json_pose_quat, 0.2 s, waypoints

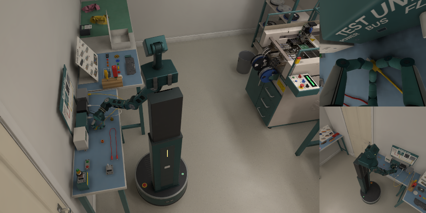R 241 490 868, -34 46 -82, 49 -66 -57, 13, tips 0 -8 135, 15 9 136, -15 9 136. Base. Camera -1150 335 2606, 63 -18 -75, -29 -96 -1
{"arm": {"position": [0.241, 0.490, 0.868], "rotation": [0.285, -0.906, -0.298, 0.092], "gripper": 0.013, "thumb": [0.000, -0.008, 0.135], "index": [0.015, 0.009, 0.136], "middle": [-0.015, 0.009, 0.136]}, "base": [0.000, 0.000, 0.000]}

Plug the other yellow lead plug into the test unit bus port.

{"arm": {"position": [0.241, 0.490, 0.866], "rotation": [0.284, -0.907, -0.298, 0.093], "gripper": 0.000, "thumb": [0.000, -0.006, 0.134], "index": [0.010, 0.006, 0.133], "middle": [-0.010, 0.006, 0.134]}, "base": [0.000, 0.000, -0.001]}
